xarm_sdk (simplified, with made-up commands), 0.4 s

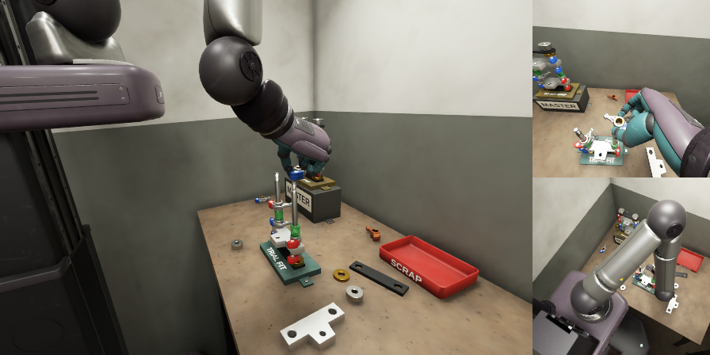R 384 -111 239, 14 52 -85, 96 -26 0, 11, tips 15 29 124, 15 64 125, 7 45 63, -10 43 56, -22 41 51. Base. Camera 165 -512 372, 33 89 -30, 93 -36 -6
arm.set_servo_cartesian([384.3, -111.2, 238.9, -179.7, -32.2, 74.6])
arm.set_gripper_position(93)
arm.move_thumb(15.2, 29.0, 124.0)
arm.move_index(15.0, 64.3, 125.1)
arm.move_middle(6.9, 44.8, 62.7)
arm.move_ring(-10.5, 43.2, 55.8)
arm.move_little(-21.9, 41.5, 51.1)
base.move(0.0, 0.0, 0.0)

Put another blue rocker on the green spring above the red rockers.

arm.set_servo_cartesian([375.8, -104.6, 218.5, -179.8, -31.7, 74.1])
arm.set_gripper_position(0)
arm.move_thumb(16.8, 45.9, 119.1)
arm.move_index(17.3, 48.4, 120.2)
arm.move_middle(6.9, 44.9, 62.7)
arm.move_ring(-10.7, 43.5, 55.5)
arm.move_little(-21.5, 41.4, 51.1)
